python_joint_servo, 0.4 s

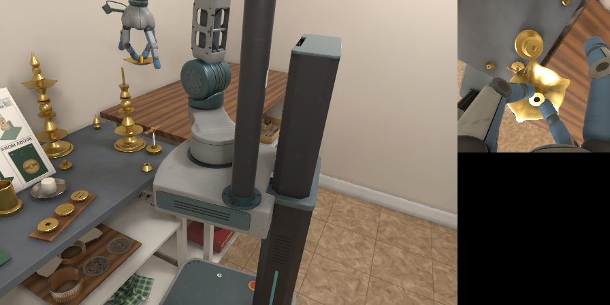R joints 58 -40 -12 109 1 76 92, 431 -242 314, 12 -5 -99, -38 -92 0, 15, tips 0 -11 157, 97 0 156, 0 23 157, -98 0 156. Torso joints 594. Base. Camera -184 729 579, 24 -84 -49, -95 -30 6
arm.servo_j([1.020, -0.692, -0.210, 1.894, 0.025, 1.333, 1.610])
arm.gripper.move(0.015)
arm.move_thumb(0.000, -0.011, 0.157)
arm.move_index(0.097, 0.000, 0.156)
arm.move_middle(0.000, 0.023, 0.157)
arm.move_ring(-0.098, 0.000, 0.156)
torso.move(0.594)
base.move(0.000, 0.000, 0.000)

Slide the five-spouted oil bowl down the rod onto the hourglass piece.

arm.servo_j([0.988, -0.684, -0.172, 1.860, 0.037, 1.330, 1.621])
arm.gripper.move(0.000)
arm.move_thumb(0.000, 0.005, 0.147)
arm.move_middle(0.000, -0.004, 0.141)
